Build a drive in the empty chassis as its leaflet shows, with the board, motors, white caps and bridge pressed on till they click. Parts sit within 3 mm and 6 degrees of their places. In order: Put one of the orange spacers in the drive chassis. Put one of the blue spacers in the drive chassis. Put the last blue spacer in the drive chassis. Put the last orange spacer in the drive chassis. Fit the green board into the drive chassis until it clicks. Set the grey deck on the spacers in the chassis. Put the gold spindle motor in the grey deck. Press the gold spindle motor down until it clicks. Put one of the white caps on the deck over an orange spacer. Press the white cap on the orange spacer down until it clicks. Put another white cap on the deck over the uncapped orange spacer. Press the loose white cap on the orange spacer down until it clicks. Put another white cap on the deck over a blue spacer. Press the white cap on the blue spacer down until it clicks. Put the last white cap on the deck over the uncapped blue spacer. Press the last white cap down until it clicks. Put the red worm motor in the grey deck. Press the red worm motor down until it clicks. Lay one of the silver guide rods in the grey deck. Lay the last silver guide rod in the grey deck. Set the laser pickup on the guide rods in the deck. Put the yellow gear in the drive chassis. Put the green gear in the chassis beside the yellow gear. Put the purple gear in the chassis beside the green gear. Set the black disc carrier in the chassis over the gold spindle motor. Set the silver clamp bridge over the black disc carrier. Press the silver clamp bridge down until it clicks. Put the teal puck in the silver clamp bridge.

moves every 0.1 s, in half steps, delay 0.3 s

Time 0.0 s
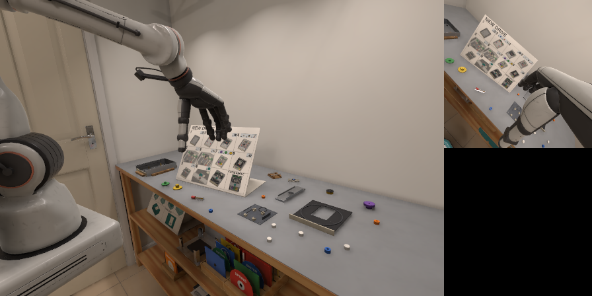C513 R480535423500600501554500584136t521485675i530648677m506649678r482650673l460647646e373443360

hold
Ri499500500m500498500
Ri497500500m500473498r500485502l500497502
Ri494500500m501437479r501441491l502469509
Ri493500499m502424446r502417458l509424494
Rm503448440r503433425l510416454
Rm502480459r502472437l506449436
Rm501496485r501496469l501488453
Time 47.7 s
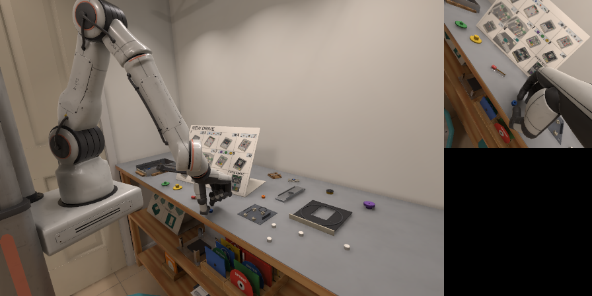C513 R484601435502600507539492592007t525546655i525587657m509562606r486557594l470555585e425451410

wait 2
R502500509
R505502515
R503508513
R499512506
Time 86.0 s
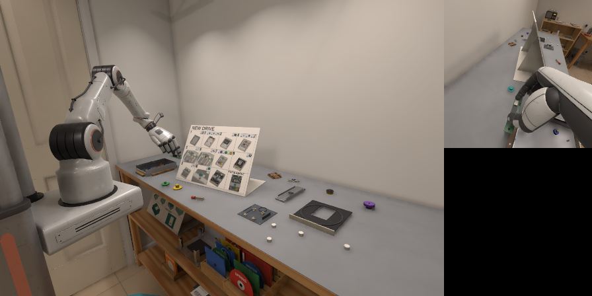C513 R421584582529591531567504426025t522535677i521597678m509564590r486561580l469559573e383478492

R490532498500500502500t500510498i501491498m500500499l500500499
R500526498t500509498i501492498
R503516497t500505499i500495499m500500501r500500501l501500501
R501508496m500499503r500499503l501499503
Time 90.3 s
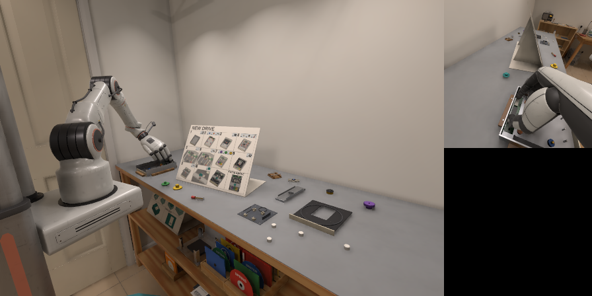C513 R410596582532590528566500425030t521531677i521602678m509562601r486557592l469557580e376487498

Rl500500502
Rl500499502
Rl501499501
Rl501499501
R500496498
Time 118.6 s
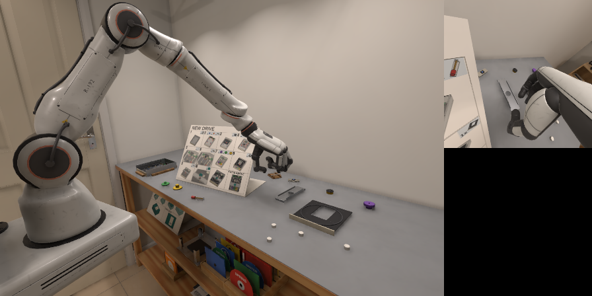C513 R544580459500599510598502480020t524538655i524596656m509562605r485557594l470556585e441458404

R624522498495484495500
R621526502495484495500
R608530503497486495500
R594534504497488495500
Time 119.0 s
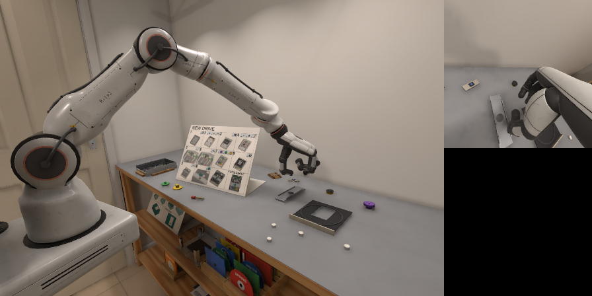C513 R573585458499600505600501495020t524538655i524596656m509562605r485557594l470556585e457471407

R578534502497490495500
R561538504499492496500
R540538503501494494500
R524536504
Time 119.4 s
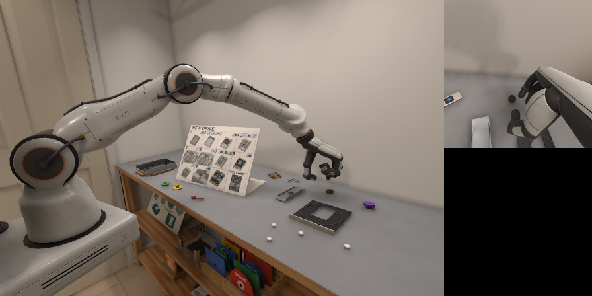C513 R595592459499600501600501506020t524538655i524596656m509562605r485557594l470556585e472493409

R510522502501498496500
R502508500
hold
hold
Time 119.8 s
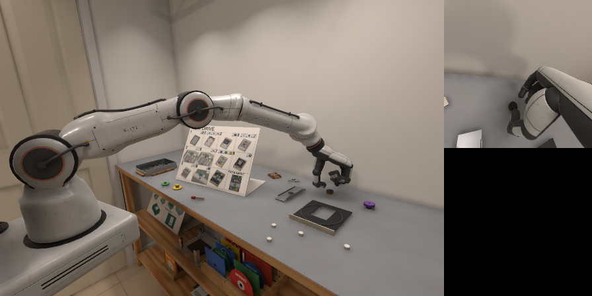C513 R603600459500600501600500510020t524538655i524596656m509562605r485557594l470556585e478510409

hold
hold
R498498501
R495498503
R493498503
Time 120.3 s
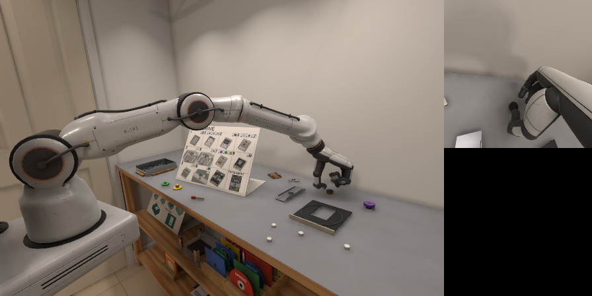C513 R603600459501600501600499510020t524538655i524596656m509562605r485557594l470556585e479511409

hold
hold
hold
R499500498
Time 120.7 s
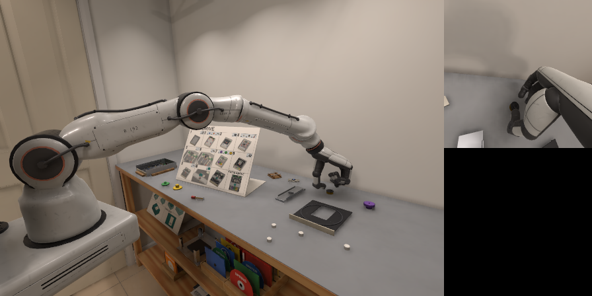C513 R603601460501600501600499510020t524538655i524596656m509562605r485557594l470556585e478511409

R499504494498500500500
R499508494
R499512498
R496514499
R496516499
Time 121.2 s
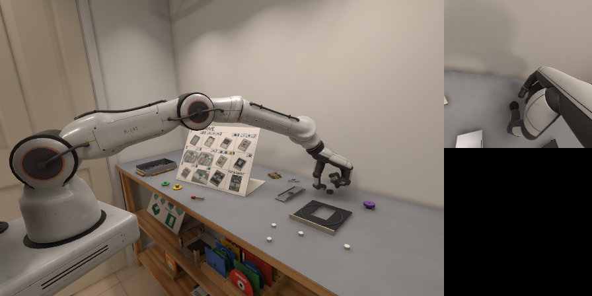C513 R603602459501600500600499510020t524538655i524596656m509562605r485557594l470556585e478511409

R498512500
R498508501
hold
hold
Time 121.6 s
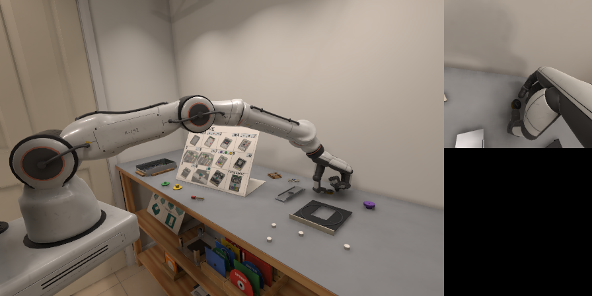C513 R603605459501600500600499510020t524538655i524596656m509562605r485557594l470556585e479513409

hold
Rt500505500i500496501
hold
Ri500495500
Rt500502500i501494500
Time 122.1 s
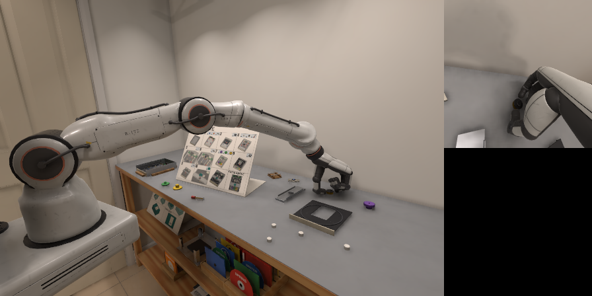C513 R603606459501600500600499510020t524538655i524596656m509562605r485557594l470556585e479514410

hold
Rt500502500i501495500
Rt500499499i500499499
Rt500502498i500497498m500500497r500501497l500500497
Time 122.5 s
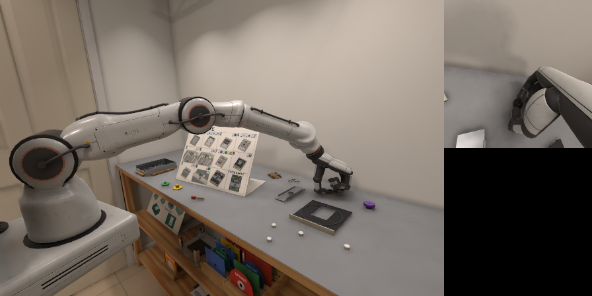C513 R603606459501600500600499510012t524543655i525590657m509562605r485557594l470556585e479514410

Rt501504497i501495497m500500495r501500496
Rr500500496l501500496
Rt501506498i501494498m500500495r500500496l501501496
Rm500500496r500500496
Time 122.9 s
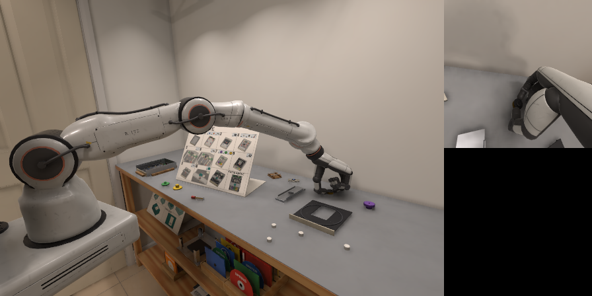C513 R603606459501600500600499510011t524543654i525588656m509562603r486557592l470556583e479514410

Rm500500496r500501496l501501497
Rm500500496r500501496l500501497
Rm500500496r500501496l500501497
R498490500m500500496r500501496l500501497
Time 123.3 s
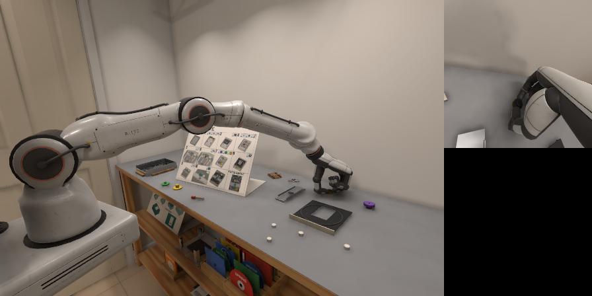C513 R603606459501600500600499510010t525543654i525587656m509562597r486557587l470557578e479514410

R496476499m500501496r500501497l500501497
R492454498
R485434501m500502498r499502498l500501498
R472418504500498500500
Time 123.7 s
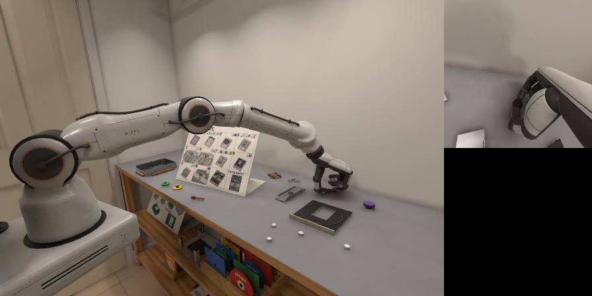C513 R603605459501600500600499510010t525543654i525587656m509562592r486558582l469558574e479514410

R451410507500496500500
R432408509500496500500
R418412509500494502500
R407424511500492502500
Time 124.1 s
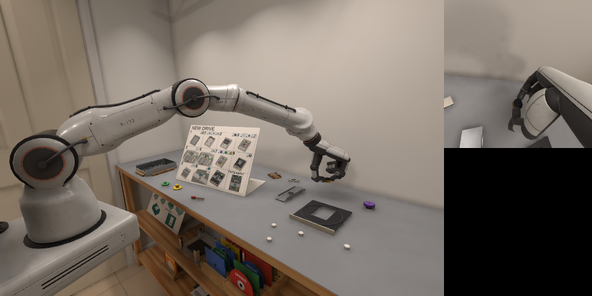C513 R599591460501600501599499511011t525543654i525587656m509564589r486560580l469560572e476502409

R400434513500492502500
R393440516497492503500
R393446518497492503500
R390454521499492504500
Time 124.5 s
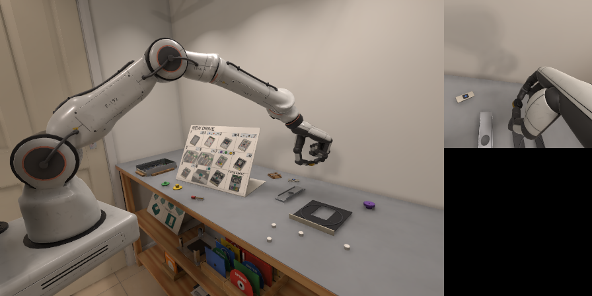C513 R581574462503600501599497515011t525543654i525587656m509564589r486560580l469560572e463478406

R388458523499492504500
R389462525499490504500
R389464527499490504500
R388468529499490504500
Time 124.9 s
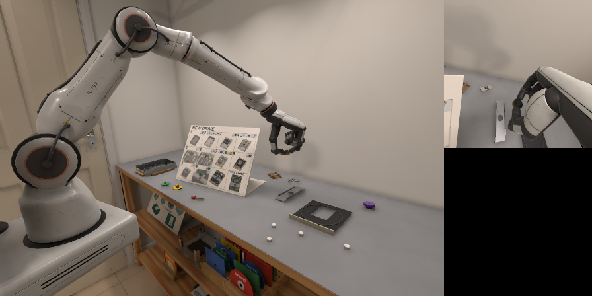C513 R558563466502600501598497521011t525543654i525587656m509564589r486560580l469560572e447461403

R386470531499490504500
R389472533499490504500
R388474537499490504500
R388476539499490504500
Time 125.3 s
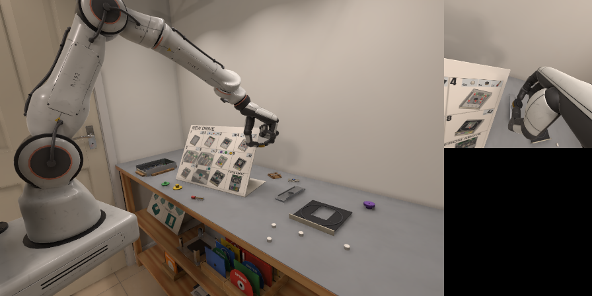C513 R534555472502600501596497528011t525543654i525587656m509564589r486560580l469560572e431451398

R387478541499490504500
R391480544499490504500
R392482548500490502500
R391484550500490502500
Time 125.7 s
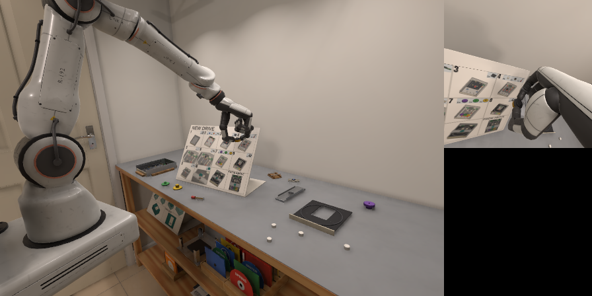C513 R510550480502600501594498534011t525543654i525587656m509564589r486560580l469560572e418445393

R393486553499490504500
R396488556499490504500
R398488558500490502500
R397488562500490502500
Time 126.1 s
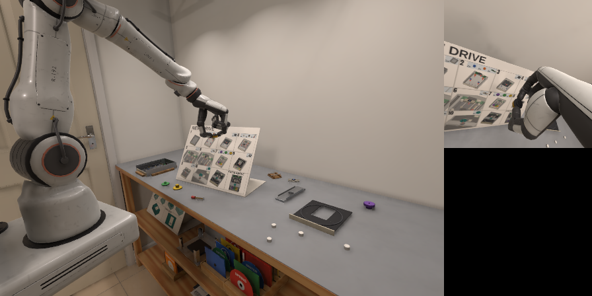C513 R487547490502600501591498541011t525543654i525587656m509564589r486560580l469560572e409443390

R398490564499490504500
R402492567501490504500
R403492570501490502500
R405494570500490502500
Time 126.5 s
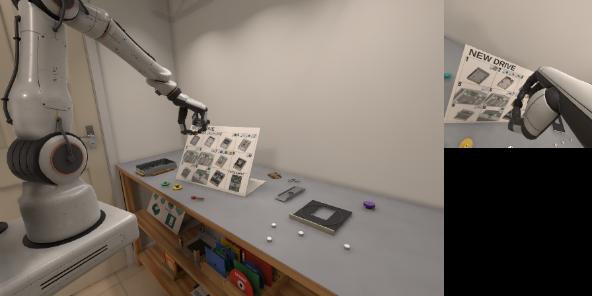C513 R465544502502600500588498547011t525543654i525587656m509564589r486560580l469560572e405443391

R404494574500488502500
R408496575501488502500
R408498577501490502500
R410500577501490502500
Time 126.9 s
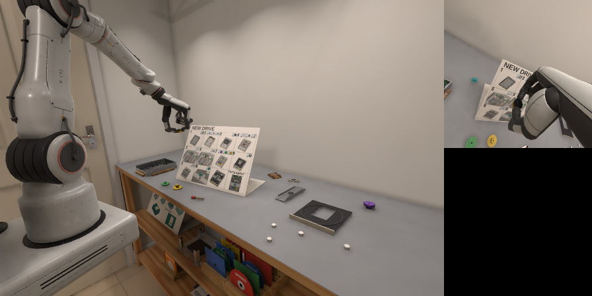C513 R444543517502600499585499553011t525543654i525587656m509564589r486560580l469560572e403444398

R414500578501490502500
R416500579501490502500
R415504581501490502500
R419506582502490500500
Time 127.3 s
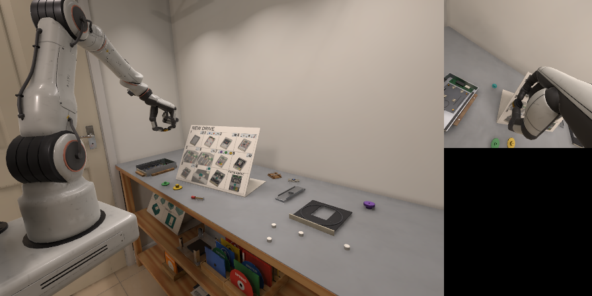C513 R424543533501600499580499559011t525543654i525587656m509564589r486560580l469560572e400448409

R421508584502490500500
R426510577502492500500
R437514565503492503500
R453514551503494503500
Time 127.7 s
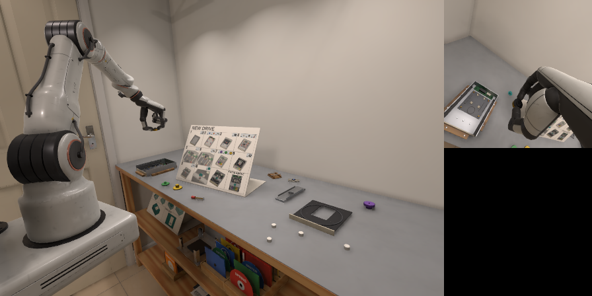C513 R406544551501600499576500565011t525543654i525587656m509564589r486560580l469560572e394457424

R472516532
R486514517502498500500
R495506505
hold
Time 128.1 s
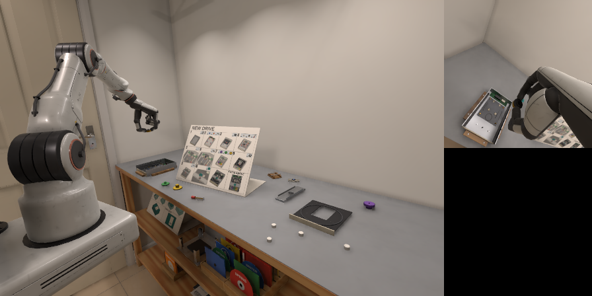C513 R393547565501600499573500568011t525543654i525587656m509564589r486560580l469560572e389468437

hold
R501498496502500500500
hold
hold
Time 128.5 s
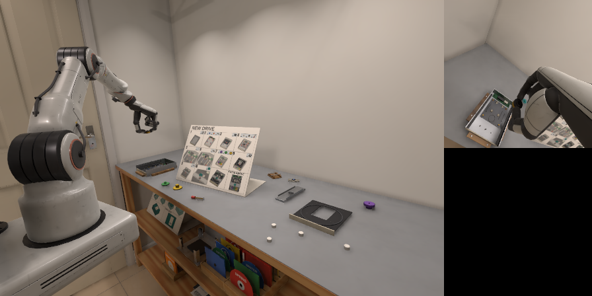C513 R392549566501600499572500569011t525543654i525587656m509564589r486560580l469560572e388471439

hold
hold
R503496497
R505496495
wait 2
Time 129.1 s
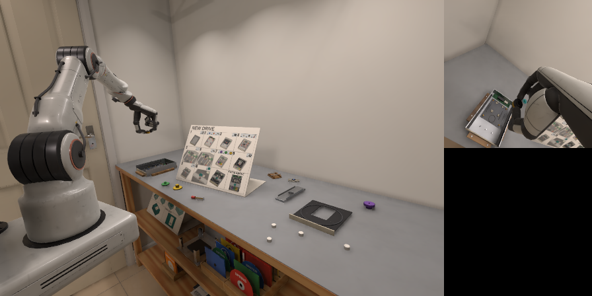C513 R392549566501600500572500569011t525543654i525587656m509564589r486560580l469560572e388470439

hold
hold
R500506498e500512502
R500518498e500524502
R501532496e500536502
